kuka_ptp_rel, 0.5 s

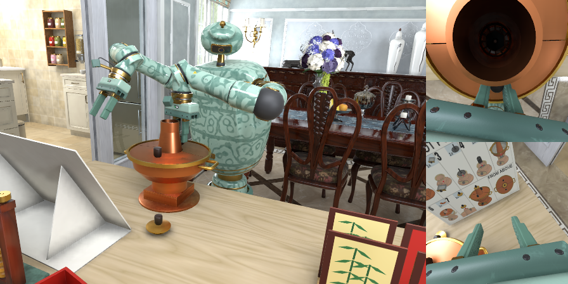R joints 129 20 -104 92 -125 87 -132, 634 -66 1042, 57 1 -82, 1 -100 0, 55. L joints 105 34 -77 115 141 -126 131, 446 115 968, 1 -1 -100, 7 -100 1, 23. Torso joints 223. Base. Camera 1098 810 1234, -73 -62 -28, -66 75 5

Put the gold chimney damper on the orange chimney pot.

L: PTP_REL {A1 0.04, A2 -0.14, A3 -0.16, A4 -0.35, A5 0.14, A6 -0.10, A7 -0.10}
L: GRIP(34.7)
